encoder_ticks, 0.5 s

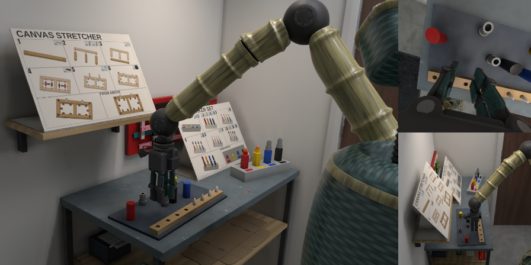R joints 146 -7 28 101 -14 -47 26, 685 75 886, -1 0 -100, 20 -98 0, 36. Torso joints 467. Base. Camera -167 715 1368, 71 -65 -25, -66 -75 5
3709,1969,2368,3199,1890,1516,2339,36,467,0,0,2048

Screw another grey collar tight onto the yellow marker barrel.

3630,2106,2466,3164,1665,1428,1842,36,467,0,0,2048
